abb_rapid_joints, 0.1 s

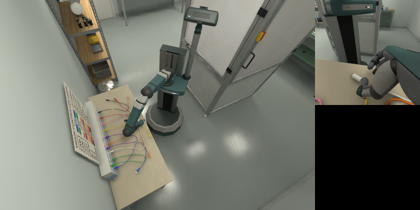R joints 13 73 56 105 -125, 491 -140 30, -54 -38 -76, -59 81 1, 15, tips 17 25 106, 17 68 107, 6 44 74. Torso joints 621. Base. Camera 1023 223 1283, -51 -17 -84, -32 95 1
MoveAbsJ [13.4,72.6,56.3,104.5,-125.4], vmax, fine, tool0;
g_MoveTo 15.4;
Set_thumb [16.9,25.4,105.9];
Set_index [17.2,68.0,107.2];
Set_middle [6.5,43.5,74.3];
Set_torso [620.7];
Set_base [0.0,0.0,0.0];

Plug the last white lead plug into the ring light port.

MoveAbsJ [15.2,73.3,57.8,103.7,-126.8], vmax, fine, tool0;
g_MoveTo 10.4;
Set_thumb [17.5,30.2,104.4];
Set_index [17.8,63.7,105.6];
Set_middle [6.5,43.5,73.4];
